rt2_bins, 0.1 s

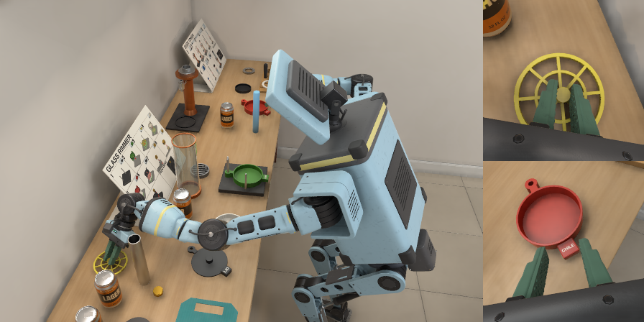R 561 -542 80, 61 -36 -71, -52 -85 -1, 39. L 692 543 27, 14 60 -79, 98 -22 1, 16. Base. Camera -76 1117 1146, 34 -70 -63, -90 -44 0

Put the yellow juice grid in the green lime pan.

0 128 128 128 128 128 128 165 126 126 136 128 128 124 255 128 128 128
